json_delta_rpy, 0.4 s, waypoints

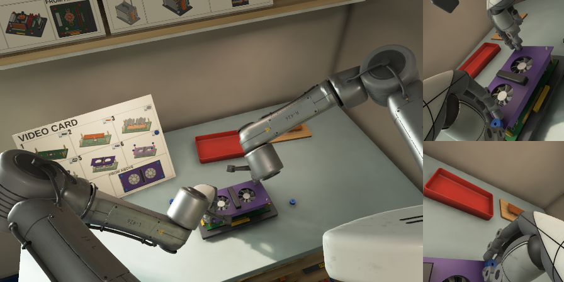R 604 -84 904, 0 0 -100, 88 -47 0, 7, tips 17 39 133, 26 62 135, 6 64 135, -11 46 60. L 525 96 905, -1 -2 -100, -88 47 0, 10, tips 16 -37 134, 26 -63 134, 7 -64 134, -11 -46 61. Base. Camera 33 224 1734, 67 -19 -72, -31 -95 -3

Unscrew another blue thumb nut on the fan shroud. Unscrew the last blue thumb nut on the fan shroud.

{"right": {"position": {"x": 0.2, "y": -2.8, "z": 0.0}, "rotation": {"roll": 0.3, "pitch": 0.0, "yaw": 53.4}, "grip": 0.00, "thumb": {"thumb_x": 0.0, "thumb_y": 1.8, "thumb_z": -0.9}, "index": {"index_x": 0.0, "index_y": -0.7, "index_z": -0.2}, "middle": {"middle_x": 0.0, "middle_y": -0.7, "middle_z": 0.0}, "ring": {"ring_x": 0.0, "ring_y": -0.1, "ring_z": 0.3}}, "left": {"position": {"x": -0.2, "y": -2.4, "z": -0.4}, "rotation": {"roll": 1.0, "pitch": -0.5, "yaw": 53.4}, "grip": 0.00, "thumb": {"thumb_x": 0.3, "thumb_y": -1.4, "thumb_z": 0.1}, "index": {"index_x": 0.3, "index_y": 0.5, "index_z": 0.1}, "middle": {"middle_x": 0.1, "middle_y": 0.0, "middle_z": -0.3}, "ring": {"ring_x": -0.5, "ring_y": 0.0, "ring_z": 0.0}}, "base": {"forward": 0.0, "left": 0.1, "turn_left": 0.0}}
